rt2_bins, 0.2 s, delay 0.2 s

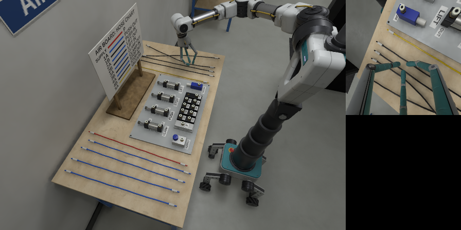R 540 -341 930, -31 0 -95, 95 -1 -31, 20, tips 0 -16 199, 14 8 200, -14 8 200. Base. Camera 331 692 1841, 17 -53 -83, -95 -30 -1

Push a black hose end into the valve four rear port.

0 126 129 116 128 128 129 226 128 128 128 128 128 128 128 128 128 128 128 128
